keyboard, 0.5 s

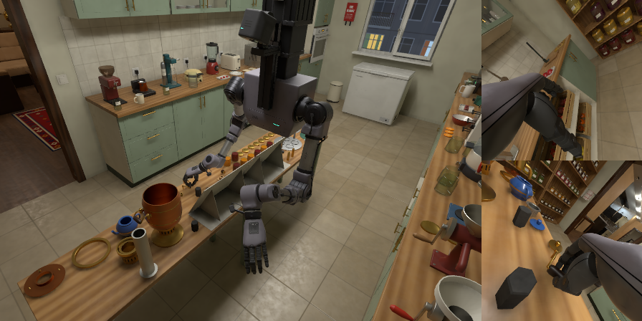R -289 1065 1304, -22 97 -2, -97 -22 -14, 14, tips 15 31 124, 22 61 126, 5 60 125, -11 40 60, -27 38 55. L 70 797 577, 17 97 -19, 11 17 98, 96, tips 15 12 123, 26 -105 124, 5 -106 125, -16 -106 122, -40 -102 103. Base. Camera 1117, 2 55 83, 100 -4 0

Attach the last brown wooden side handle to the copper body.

R> d5 r91 s55 q11 x14 ring 0 1 -3 little 0 1 -2
